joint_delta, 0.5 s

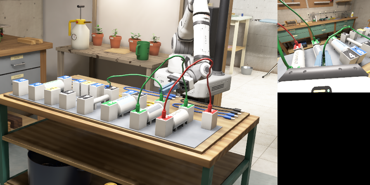R joints -45 41 112 -114 61 -25, 616 310 982, 95 -18 -27, -19 -98 0, 8. Torso joints 512. Base. Camera 1876 1263 1424, -73 -63 -28, -66 75 6

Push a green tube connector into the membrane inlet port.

R500499501500501500520 B500500500
